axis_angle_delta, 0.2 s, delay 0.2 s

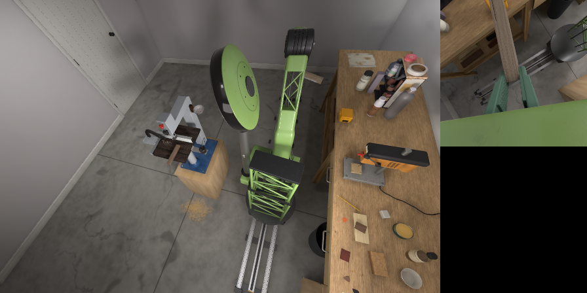R 720 27 1197, -11 -46 -88, -97 23 0, 21. Base. Camera -562 -46 2181, 42 35 -84, 41 -90 -16

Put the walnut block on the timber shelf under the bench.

position: 1.8 -1.2 -3.5; rotation: -0.73 0.31 -0.61 0.8; gripper: 0.0
base: 0.0 0.0 0.0
